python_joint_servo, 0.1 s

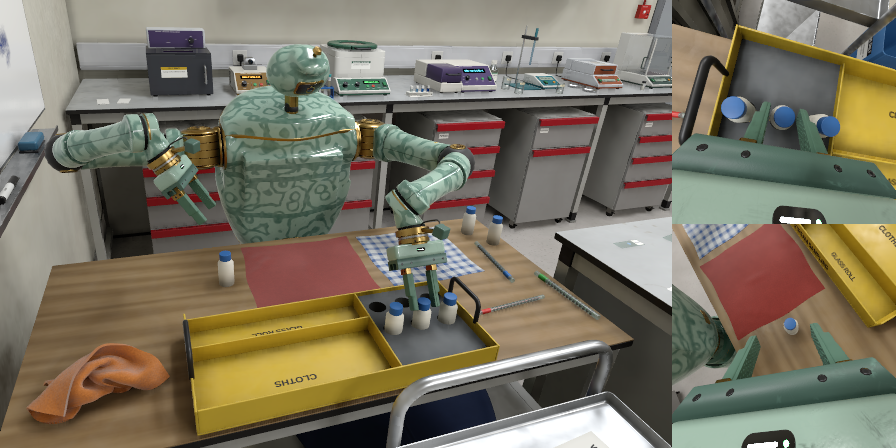R joints 116 90 -73 134 -85 90 -48, 396 -261 985, 19 54 -82, 94 -35 -1, 71. L joints 111 27 -93 84 -141 84 39, 717 133 885, 57 0 -82, 1 -100 0, 37. Torso joints 168. Base. Camera 1433 -330 1462, -84 31 -44, 32 95 5
right.servo_j([2.032, 1.569, -1.275, 2.346, -1.478, 1.578, -0.840])
right.gripper.move(0.071)
left.servo_j([1.937, 0.470, -1.629, 1.464, -2.464, 1.469, 0.674])
left.gripper.move(0.037)
torso.move(0.168)
base.move(0.000, 0.000, 0.000)

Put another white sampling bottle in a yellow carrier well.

right.servo_j([2.032, 1.570, -1.275, 2.347, -1.478, 1.578, -0.841])
left.servo_j([1.957, 0.469, -1.626, 1.469, -2.454, 1.487, 0.665])
